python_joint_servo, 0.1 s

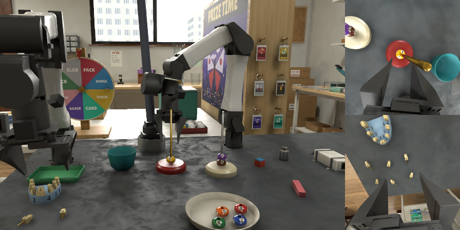R joints -1 26 74 81 87 4, 399 -295 115, -2 5 -100, 9 100 4, 75. L joints 86 -5 125 49 113 -108, 186 16 87, 40 -14 -90, -21 -98 6, 46. Camera 961 -207 321, -94 28 -20, 28 96 0
right.servo_j([-0.017, 0.455, 1.292, 1.417, 1.525, 0.070])
right.gripper.move(0.075)
left.servo_j([1.498, -0.083, 2.186, 0.854, 1.973, -1.877])
left.gripper.move(0.046)

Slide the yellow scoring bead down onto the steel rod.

left.servo_j([1.450, -0.036, 2.189, 0.806, 1.969, -1.881])
